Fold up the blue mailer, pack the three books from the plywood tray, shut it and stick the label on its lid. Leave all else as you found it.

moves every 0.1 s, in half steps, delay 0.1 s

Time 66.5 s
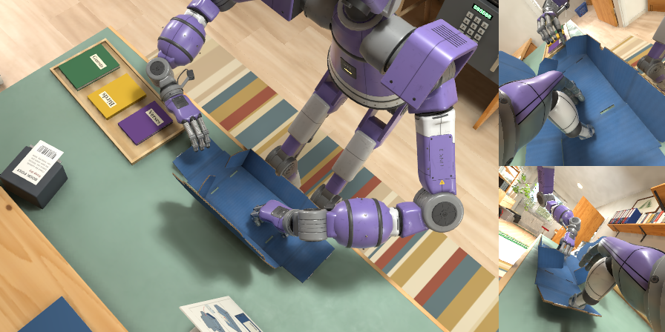C560 R491842461534575443539434436054t516512624i521580625m504580625r487580622e500796558 L541856407499600500572501431053t516488624i521420625m504419625r487420621e629798394

R530476470510494506500t498500500 Lt497509500
R530480468510492506500t496495500 Lm500498502
R512480484512498506500 Lt496509500i500496501
R484478508514508508500
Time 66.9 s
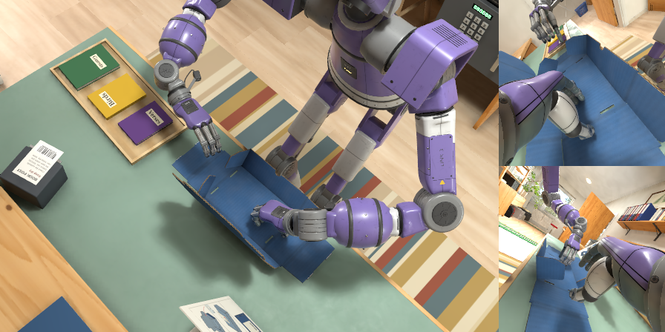C560 R497837456533580450545440433050t516515624i521580625m504580625r487580622e496792558 L541856407499600500572501431054t516488624i521418625m504419625r487420621e629797394

R460496530516512510500 Lt496508500i500498500
R450522540516510510500 Li500498500m500498501
R460528532512506506500 Lt496507500
R482514512 Lt496506500i500499500
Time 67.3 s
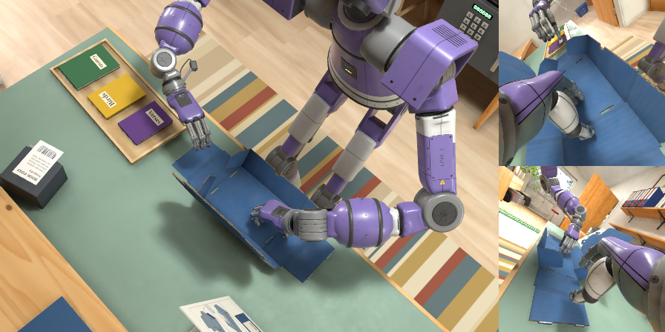C560 R489839463523588458543452424052t515514624i521580625m504580625r487580622e493785562 L541856407499600500572501431055t515489624i521417626m504419625r487420621e629797394

hold
Lt497505500i500500501
Li500501500
Lt497504500m500499501
R498504500498500498500 Li500501500
R494508506484502492500 Lt497503500i500502500
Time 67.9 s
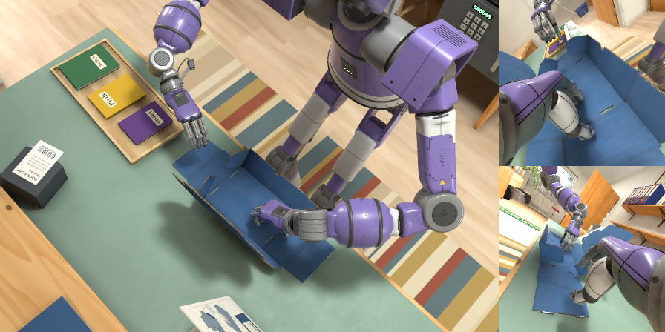C560 R488839464523588459543453423052t515514624i521580625m504580625r487580622e493785562 L541856407499600500572501431055t515489624i521417626m504419625r487420621e629797394

R490514514472504484500e532538502
R488518516466506482500e538548496 Lt497502500i500503500
R488520514466506482500e536552486
R492528510472504486500e532550476 Lt497501500i500504500
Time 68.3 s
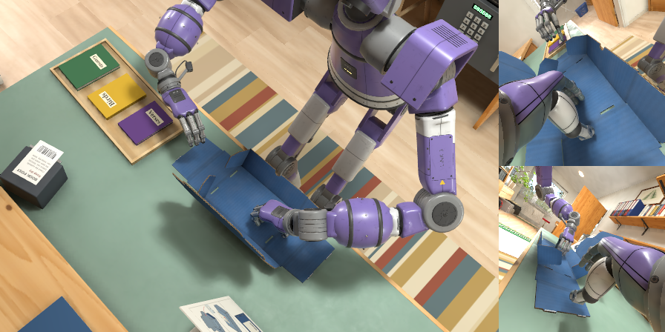C560 R486841466529577444536437432052t515514624i521580625m504580625r487580622e499791562 L541856407499600500572501431055t515489624i521418626m504419625r487420621e629798394

R494536506482502490500e528548468
R496544502e524542466 Lt497500501
R502546496 Li500505500
R508528488 Lt497499500
